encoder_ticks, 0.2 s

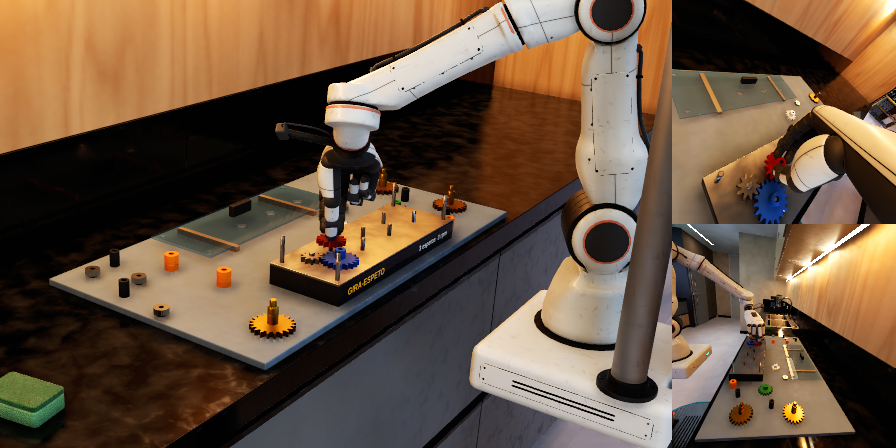R joints -27 1 121 -63 72 89, 520 92 104, 2 2 -100, 52 -86 0, 10, tips 21 52 176, 33 82 178, 8 84 178, -14 61 80, -31 59 72. Torso joints 526. Base. Camera -362 1471 736, 50 -79 -36, -83 -55 5
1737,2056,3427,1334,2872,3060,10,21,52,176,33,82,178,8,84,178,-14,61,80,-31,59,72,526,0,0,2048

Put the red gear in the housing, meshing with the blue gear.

1737,2068,3440,1332,2847,3086,0,21,62,173,33,79,177,8,78,175,-15,60,80,-30,59,72,526,0,0,2048
